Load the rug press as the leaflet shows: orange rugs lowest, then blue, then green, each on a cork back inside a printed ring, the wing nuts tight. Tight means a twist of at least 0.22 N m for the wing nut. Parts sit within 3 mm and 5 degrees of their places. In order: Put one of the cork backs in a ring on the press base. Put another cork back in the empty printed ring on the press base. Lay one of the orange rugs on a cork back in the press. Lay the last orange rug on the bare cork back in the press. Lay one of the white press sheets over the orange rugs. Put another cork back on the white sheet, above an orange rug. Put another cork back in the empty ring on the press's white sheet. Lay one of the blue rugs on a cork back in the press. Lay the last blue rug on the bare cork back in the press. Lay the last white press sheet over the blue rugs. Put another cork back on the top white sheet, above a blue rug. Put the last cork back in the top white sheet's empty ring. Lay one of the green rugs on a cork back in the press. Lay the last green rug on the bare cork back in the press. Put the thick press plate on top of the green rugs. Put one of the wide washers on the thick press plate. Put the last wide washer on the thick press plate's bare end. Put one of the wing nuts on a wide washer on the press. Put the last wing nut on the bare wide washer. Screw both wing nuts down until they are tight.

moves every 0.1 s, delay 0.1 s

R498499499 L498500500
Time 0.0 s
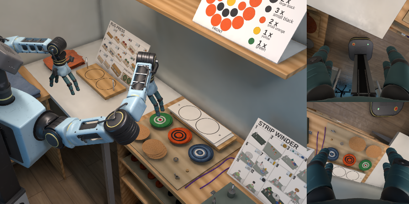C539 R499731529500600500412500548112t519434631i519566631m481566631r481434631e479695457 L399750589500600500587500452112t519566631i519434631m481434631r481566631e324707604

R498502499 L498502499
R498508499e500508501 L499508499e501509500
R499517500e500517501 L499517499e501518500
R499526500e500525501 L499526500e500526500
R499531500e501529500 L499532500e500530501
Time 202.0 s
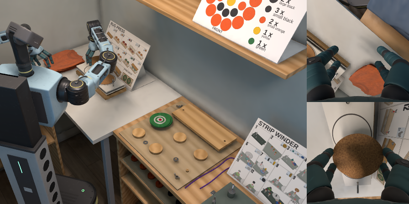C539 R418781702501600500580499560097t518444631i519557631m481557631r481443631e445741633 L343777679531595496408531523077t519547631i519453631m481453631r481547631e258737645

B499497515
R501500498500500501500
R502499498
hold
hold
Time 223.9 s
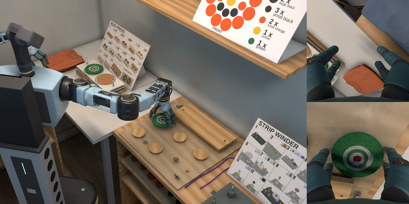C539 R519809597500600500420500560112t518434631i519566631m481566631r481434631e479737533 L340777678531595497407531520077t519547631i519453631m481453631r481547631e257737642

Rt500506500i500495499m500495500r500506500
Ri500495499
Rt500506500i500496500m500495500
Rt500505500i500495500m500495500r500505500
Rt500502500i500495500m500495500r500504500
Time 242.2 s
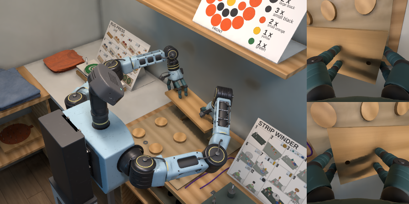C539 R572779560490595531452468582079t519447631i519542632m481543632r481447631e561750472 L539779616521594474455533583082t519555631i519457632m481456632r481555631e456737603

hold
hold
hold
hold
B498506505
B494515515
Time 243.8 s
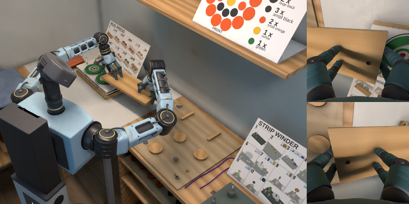C539 R487779617479595525428468561079t519447631i519542632m481543632r481447631e505750534 L437779659528594482430533564081t519554631i519457632m481456632r481555631e358737617

B479547549
B483540541
B487531531
B491521521
B496510510
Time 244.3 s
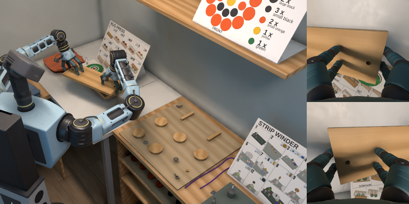C539 R445778632476595521419468549079t519447631i519542632m481543632r481447631e479750551 L389779666531594487421533552081t519554631i519457632m481456632r481555631e323737613

B502506499
B510511488
B519521477
B527530469
B533538462
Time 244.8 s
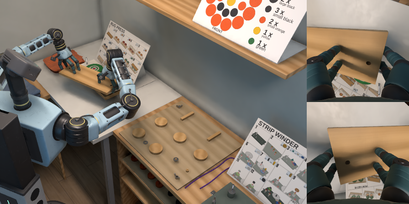C539 R445779636476594523421468552079t519447631i519542632m481543632r481447631e475750554 L391778671529595486423532555081t519554631i519457632m481456632r481555631e323737625

B538544456
B541548452
B543549450
B542548451
B540546454
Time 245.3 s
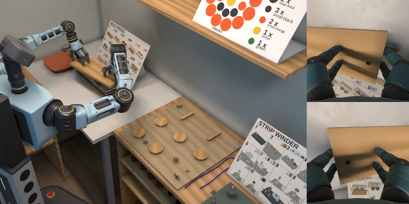C539 R452779651481595526431468565079t519447631i519542632m481543632r481447631e468750565 L404779695527594481433533567081t519554631i519457632m481456632r481555631e330737661

B536542459
B531535465
B523527473
B515518482
B507508491
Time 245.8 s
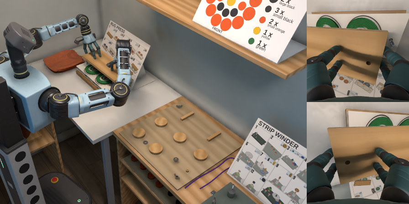C539 R459779662484595528440468573079t519447631i519542632m481543632r481447631e465750573 L417779712524594477442533575081t519554631i519457632m481456632r481555631e338737685

hold
hold
hold
hold
hold
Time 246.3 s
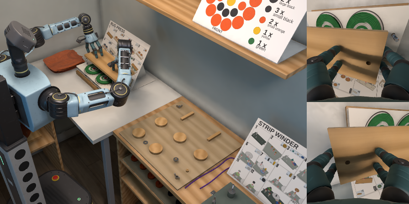C539 R460779662484595529440468574079t519447631i519542632m481543632r481447631e465750573 L418778712524594478443532576081t519554631i519457632m481456632r481555631e339737685

hold
hold
R486498502 L490497497
R475498505 L479498500
R463499508501499500500 L467499502500499499500
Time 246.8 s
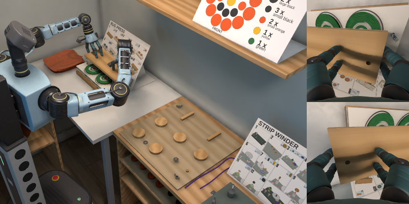C539 R458779662484595529440468574079t519447631i519542632m481543632r481447631e464750574 L417779712524595478443532576081t519554631i519457632m481456632r481555631e336738687

R459501509 L462502503
R465508508501499501500 L468508502
R474514506501499501500 L478514500
R485512503 L489512498
R492507501
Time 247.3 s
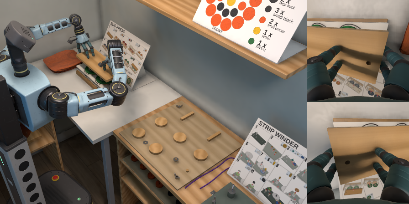C539 R445782665484595528440468573079t519447631i519542632m481543632r481446631e462753577 L403782715525594478442532575082t519555631i519457632m481456632r481555631e323740690

hold
hold
hold
R497500501 L502501496
R498502501 L502503497499500500500
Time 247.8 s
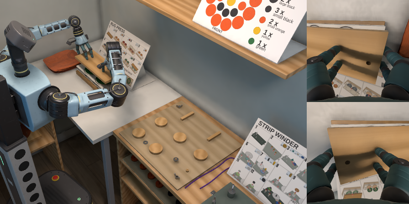C539 R445784665484594529440468573079t519447631i519542632m481543632r481447631e462753576 L403784715525594478442532575082t519554631i519457632m481456632r481555631e322741690

R497505501 L502506496
R497507501 L502507496
R497509500500500501500 L502508496
R497509500 L502508496
hold
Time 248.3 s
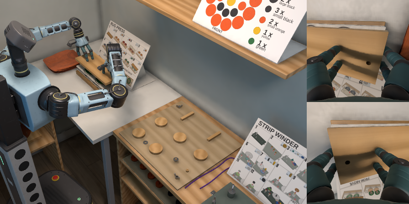C539 R445788666484595528440468573079t519447631i519542632m481543632r481447631e462755576 L403787715524594477442533575082t519554631i519457632m481456632r481555631e322742690

L502502496
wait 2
R497498501
R497499501 L502499496
R497505501 L502505496
R497511501 L502511496
